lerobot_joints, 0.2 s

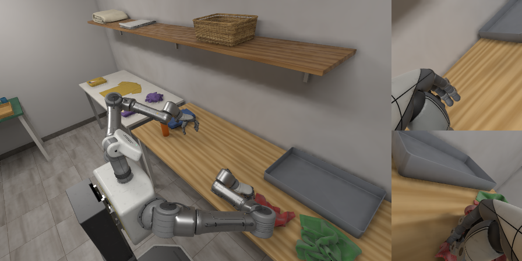R joints 63 49 -86 119 37 -106 137, 602 -226 30, 6 -8 -99, 62 -78 10, 0, tips 19 53 130, 26 62 136, 7 54 133, -11 54 131. L joints 105 86 -104 129 70 -48 61, 608 273 278, 0 0 -100, -97 25 0, 69, tips 12 -8 134, 25 -93 135, 7 -93 135, -12 -94 131. Torso joints 693. Base. Camera -68 -705 1131, 48 65 -58, 76 -64 -9
{"right_j1.pos": 62.8, "right_j2.pos": 49.3, "right_j3.pos": -86.4, "right_j4.pos": 118.6, "right_j5.pos": 37.0, "right_j6.pos": -106.0, "right_j7.pos": 136.9, "right_grip.pos": 0, "right_thumb_x.pos": 19.3, "right_thumb_y.pos": 53.1, "right_thumb_z.pos": 130.4, "right_index_x.pos": 26.4, "right_index_y.pos": 62.5, "right_index_z.pos": 136.3, "right_middle_x.pos": 6.5, "right_middle_y.pos": 54.0, "right_middle_z.pos": 132.7, "right_ring_x.pos": -11.2, "right_ring_y.pos": 54.2, "right_ring_z.pos": 131.3, "left_j1.pos": 105.4, "left_j2.pos": 85.5, "left_j3.pos": -104.1, "left_j4.pos": 128.9, "left_j5.pos": 69.8, "left_j6.pos": -48.2, "left_j7.pos": 60.9, "left_grip.pos": 66, "left_thumb_x.pos": 11.6, "left_thumb_y.pos": -8.2, "left_thumb_z.pos": 134.1, "left_index_x.pos": 24.8, "left_index_y.pos": -93.3, "left_index_z.pos": 135.2, "left_middle_x.pos": 6.6, "left_middle_y.pos": -93.4, "left_middle_z.pos": 135.2, "left_ring_x.pos": -11.7, "left_ring_y.pos": -93.8, "left_ring_z.pos": 131.1, "t1.pos": 693.2, "forward.pos": 0.0, "left.pos": 0.0, "turn_left.pos": 0.0}

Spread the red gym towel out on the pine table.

{"right_j1.pos": 64.5, "right_j2.pos": 50.0, "right_j3.pos": -86.2, "right_j4.pos": 119.9, "right_j5.pos": 39.0, "right_j6.pos": -106.7, "right_j7.pos": 137.1, "right_grip.pos": 0, "right_thumb_x.pos": 21.0, "right_thumb_y.pos": 72.9, "right_thumb_z.pos": 119.8, "right_index_x.pos": 21.6, "right_index_y.pos": 41.7, "right_index_z.pos": 127.4, "right_middle_x.pos": 6.3, "right_middle_y.pos": 50.6, "right_middle_z.pos": 131.0, "right_ring_x.pos": -11.2, "right_ring_y.pos": 53.5, "right_ring_z.pos": 131.3, "left_j1.pos": 105.4, "left_j2.pos": 85.6, "left_j3.pos": -104.1, "left_j4.pos": 128.9, "left_j5.pos": 69.9, "left_j6.pos": -48.2, "left_j7.pos": 60.9, "left_grip.pos": 67, "left_thumb_x.pos": 11.7, "left_thumb_y.pos": -7.9, "left_thumb_z.pos": 134.1, "left_index_x.pos": 24.8, "left_index_y.pos": -93.5, "left_index_z.pos": 135.2, "left_middle_x.pos": 6.6, "left_middle_y.pos": -93.6, "left_middle_z.pos": 135.2, "left_ring_x.pos": -11.7, "left_ring_y.pos": -93.2, "left_ring_z.pos": 131.2, "t1.pos": 692.8, "forward.pos": -0.1, "left.pos": 0.0, "turn_left.pos": 0.0}
